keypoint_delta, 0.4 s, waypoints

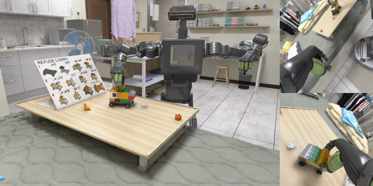R -109 297 1116, 0 100 -1, -21 -1 -98, 58, tips 15 9 124, 23 82 125, 6 83 125, -10 43 56, -22 42 51. L 626 243 1204, 1 100 1, 84 -1 54, 8, tips 15 -31 125, 15 -63 125, 6 -44 75, -10 -40 66, -22 -39 59. Base. Camera 529, 0 29 96, 100 0 0

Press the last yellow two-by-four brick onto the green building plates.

R500507501498499485504500514t502525497i499487499m500489498r501499501l501499501 L501500500503500504495500499t500500499i500501500m500500500r500500500l500500499 B500500500
